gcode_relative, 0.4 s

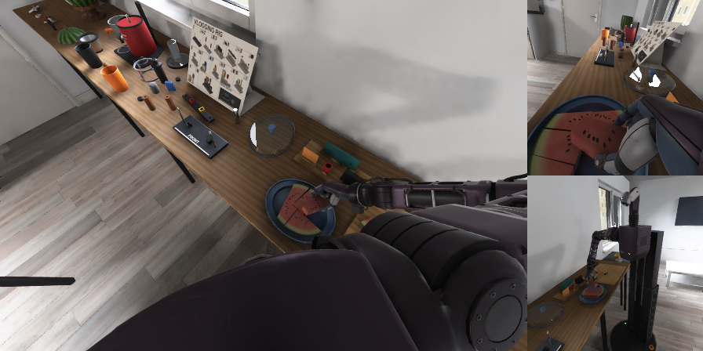R 268 -269 94, -9 48 -87, 98 19 0, 25, tips 13 13 104, 12 65 105, 5 38 53, -8 36 47, -18 35 43. Base. Head -19 61. Camera 112 -26 690, 46 -15 -88, -33 -95 0

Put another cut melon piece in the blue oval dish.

G91 G1 X3.0 Y-10.7 Z-17.3 A-0.1 B-0.3 C12.4 S10.1
